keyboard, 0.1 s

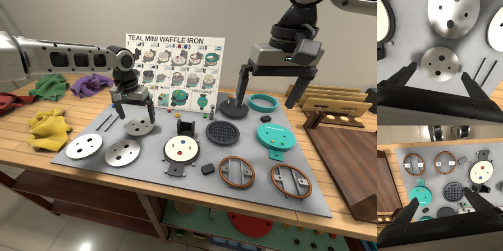R 179 194 297, 0 100 0, -100 0 2, 110. L -190 347 429, 0 100 0, -98 0 20, 110. Base. Head 1 42. Camera 409, 0 67 74, 100 0 0

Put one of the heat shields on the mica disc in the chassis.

L> f6 w1
